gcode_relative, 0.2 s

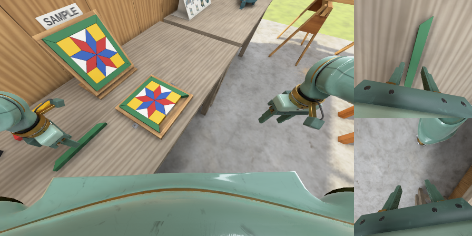R 341 -364 88, -1 0 -100, 2 100 0, 60. L 287 393 53, 0 0 -100, -56 -83 0, 43. Base. Camera 140 -1 483, 48 -1 -88, -2 -100 0

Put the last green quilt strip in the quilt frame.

T2 G91 G1 X-1.6 Y2.8 Z-0.9 A0.0 B0.0 C-0.9 S43.4
